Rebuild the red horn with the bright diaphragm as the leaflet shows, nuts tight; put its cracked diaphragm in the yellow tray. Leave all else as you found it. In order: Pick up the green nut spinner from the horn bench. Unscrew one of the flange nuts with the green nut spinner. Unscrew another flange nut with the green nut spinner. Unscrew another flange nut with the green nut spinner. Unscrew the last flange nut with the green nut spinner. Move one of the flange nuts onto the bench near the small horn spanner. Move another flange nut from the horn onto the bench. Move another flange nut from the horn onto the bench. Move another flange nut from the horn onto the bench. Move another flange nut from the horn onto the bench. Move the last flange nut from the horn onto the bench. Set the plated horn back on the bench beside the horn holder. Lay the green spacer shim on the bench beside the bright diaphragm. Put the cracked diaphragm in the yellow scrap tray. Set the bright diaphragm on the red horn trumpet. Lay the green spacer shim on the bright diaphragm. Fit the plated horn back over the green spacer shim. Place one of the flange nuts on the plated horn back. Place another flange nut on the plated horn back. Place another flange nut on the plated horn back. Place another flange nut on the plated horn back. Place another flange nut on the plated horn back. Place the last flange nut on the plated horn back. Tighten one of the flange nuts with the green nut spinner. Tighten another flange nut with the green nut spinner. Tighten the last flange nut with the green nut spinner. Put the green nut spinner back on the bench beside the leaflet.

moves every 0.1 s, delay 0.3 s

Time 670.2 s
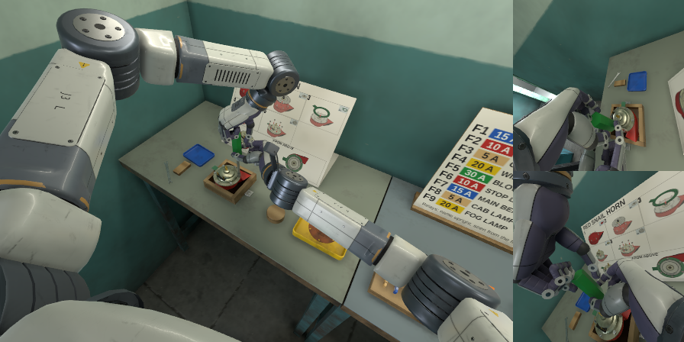C548 R487617379414531542544500590011t515529624i515564626m507545563r490543556l478542551e574600278 L486606380500600500600500506024t515480624i515426625m506457574r490460566l479461559e444534342 E524548

hold
hold
Rt501509498i501490497 Lt500495500i500505500
Rt500503499i500497499
Rt500499500i500501500 Lt500495500i500505500
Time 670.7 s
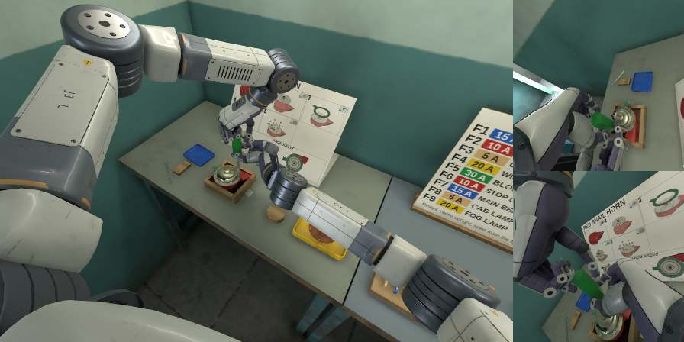C548 R487617379415531542544500590011t515529624i515564626m507545563r490543556l478542551e575600278 L486606379500600500599500511024t515480624i515426625m506457574r490460566l479461559e445534342 E524548

Rt500497500i500503500 Lt500496500i500505500
Rt500495500i500506500m500500501r500500501 Lt500496500i500505500
Rt500492500i500508500m500499505r500498503l500500503 Lt500496500i500505500
Rt500495500i500505500m500498507r500498506l501498505 Lt500496500i500505500
Rt500498500m500498508r500499504l501497504 Lt500498499i500503499
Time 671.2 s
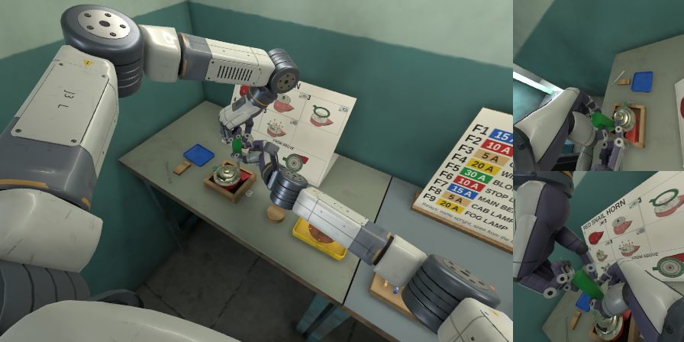C548 R487617379415531542544500590014t515527624i515567626m507545563r490543556l478542551e575600278 L486606379500600500599500511015t516475624i515432625m506457574r490460566l479461559e445534342 E524548

Rm499500506l501498504 Lt500493498i501508498m500500498r500500498l500499498
Rr500500502l501499503 Lt501488496i502512496m500500497r500500497l501500497
Rm500501502 Lt501487497m500500497l501499497
Rr500500502l500500502 Lt501487497i502513496m500500497r500500497l501499497
Rm500500501r500500502 Lm500500497r500500497
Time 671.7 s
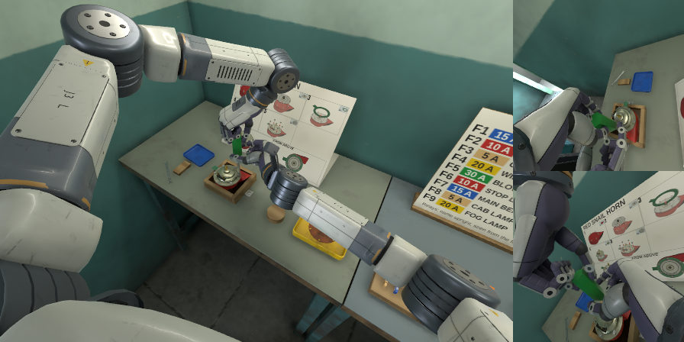C548 R487617379415531542544500590022t515521624i515573626m507543572r490541561l479539556e575600278 L486606379500600500599500511012t516473624i515435625m506457573r490460566l478461559e445534342 E524548

Rr500500502 Lm500500497l500500498
Rr500500502 L500500500500502500500m500500497r500500497l500500498
L500500500500511500500
L500500500500522500500m500500497r500499497l500499498
L500500500500537500500e483489496
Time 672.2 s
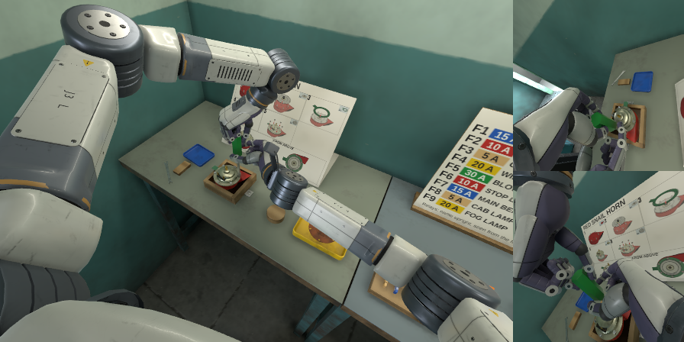C548 R487617379414531542544500590023t515521624i515573626m506544574r490541565l478539559e575600278 L486606379500600500599500511010t516472624i516436625m507457568r490460561l479460554e445534342 E524548

L499500500500548500500
L500500500500554500500m500499498r500499499l500499499e466486491
L500500500500555500500
L500500500500555500500
L500500500500555500500m500499499r499499499e448510485
